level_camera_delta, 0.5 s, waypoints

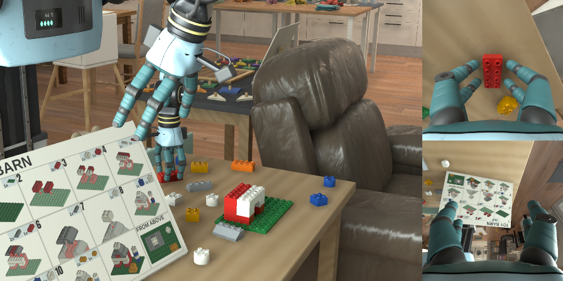R -82 245 899, -35 92 17, -43 0 -90, 112, tips 19 -66 131, 19 66 131, -19 66 131, -19 -66 131. L -107 602 1609, 0 100 0, -40 0 92, 43, tips 19 30 131, 19 -30 131, -19 -29 131, -19 29 131. Base. Camera 626, 0 30 95, 100 -1 0

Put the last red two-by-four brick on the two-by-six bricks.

R500500500500500500500m500500500r500500500 L500507500500500500469t500481495i500526493m500525493r500475493 B500500500
